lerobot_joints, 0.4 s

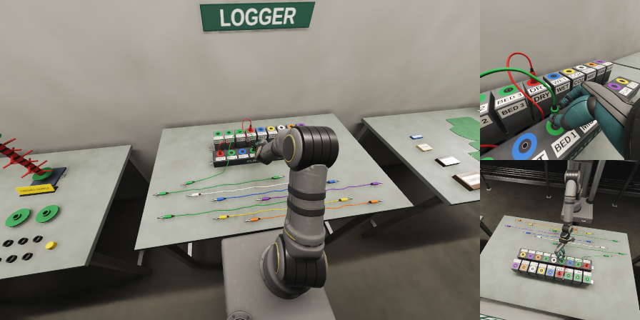R joints 12 32 11 116 25 -26 36, 598 -23 940, 59 40 -70, 57 -82 0, 2, tips 13 29 104, 13 50 106, 5 37 54. Torso joints 578. Base. Camera 15 147 1546, 63 -10 -77, -16 -99 0
{"j1.pos": 12.4, "j2.pos": 31.8, "j3.pos": 10.8, "j4.pos": 115.9, "j5.pos": 25.3, "j6.pos": -25.8, "j7.pos": 36.3, "grip.pos": 2, "thumb_x.pos": 12.9, "thumb_y.pos": 29.4, "thumb_z.pos": 103.9, "index_x.pos": 13.1, "index_y.pos": 49.8, "index_z.pos": 105.7, "middle_x.pos": 5.4, "middle_y.pos": 37.5, "middle_z.pos": 53.9, "t1.pos": 578.1, "forward.pos": 0.0, "left.pos": 0.0, "turn_left.pos": 0.0}

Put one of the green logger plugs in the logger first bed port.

{"j1.pos": 12.7, "j2.pos": 35.7, "j3.pos": 11.4, "j4.pos": 115.2, "j5.pos": 23.6, "j6.pos": -28.7, "j7.pos": 37.5, "grip.pos": 0, "thumb_x.pos": 16.1, "thumb_y.pos": 58.0, "thumb_z.pos": 89.4, "index_x.pos": 19.1, "index_y.pos": 21.2, "index_z.pos": 90.2, "middle_x.pos": 5.2, "middle_y.pos": 37.5, "middle_z.pos": 53.7, "t1.pos": 577.9, "forward.pos": -0.1, "left.pos": -0.1, "turn_left.pos": 0.0}
